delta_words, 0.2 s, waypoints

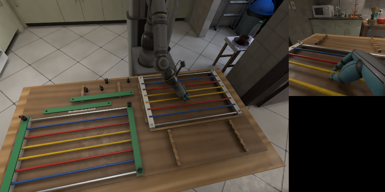R 258 579 415, 70 71 10, 11 3 -99, 0, tips 13 31 105, 13 48 106, 6 35 60. Base. Camera 612, 5 82 58, 100 -6 0

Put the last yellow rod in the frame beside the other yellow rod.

R left 2 down 4 near 1 tipleft 1t500503499i501497499m500500500
